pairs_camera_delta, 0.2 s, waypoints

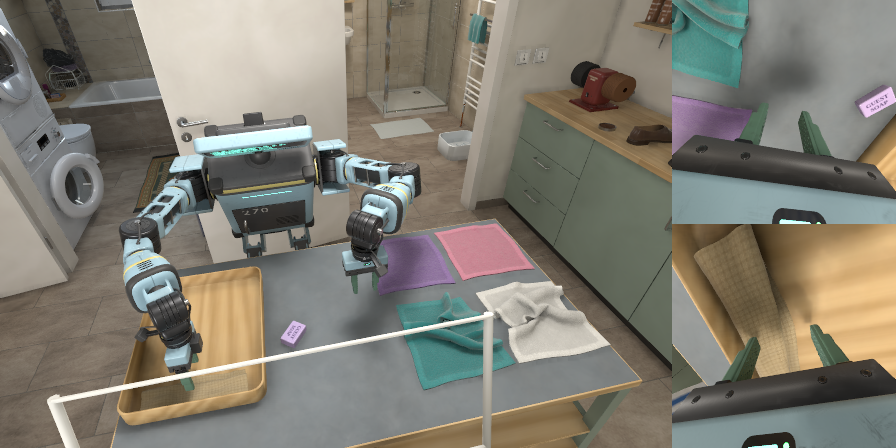R -360 368 968, 5 85 53, -18 -52 84, 71. L 79 172 1062, 5 79 60, -98 15 -12, 44. Base. Camera 910, -4 -80 -60

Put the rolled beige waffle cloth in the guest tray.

R: position x=-4 y=+10 z=-17 rotation rx=+1.5 ry=-0.2 rz=+0.2 grip=-3 | L: position x=+0 y=+0 z=+0 | base forward=+0 left=+0 turn_left=+0.0
